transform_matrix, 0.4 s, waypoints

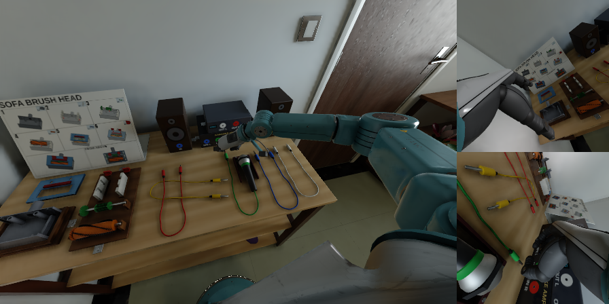R 578 -203 61, 44 -12 -89, 26 97 0, 12, tips 17 28 106, 18 66 108, 6 44 74. L 418 379 418, 0 0 -100, -100 0 0, 96, tips 15 12 123, 21 -106 124, 4 -106 125. Base. Head -23 47. Camera 162 -32 530, 63 -27 -73, -39 -92 0
right matrix: -0.857 0.261 0.444 0.578 0.233 0.965 -0.118 -0.203 -0.460 0.002 -0.888 0.061; gripper: 0.012; thumb: 0.017 0.028 0.106; index: 0.018 0.066 0.108; middle: 0.006 0.044 0.074
left matrix: -0.001 -1.000 0.003 0.418 -1.000 0.001 0.000 0.379 0.000 -0.003 -1.000 0.418; gripper: 0.096; thumb: 0.015 0.012 0.123; index: 0.021 -0.106 0.124; middle: 0.004 -0.106 0.125
base: 0.000 0.000 0.000
head: -0.405 0.821

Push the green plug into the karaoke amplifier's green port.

right matrix: -0.855 0.236 0.462 0.579 0.208 0.972 -0.113 -0.207 -0.475 0.000 -0.880 0.052; thumb: 0.018 0.028 0.107
head: -0.402 0.820
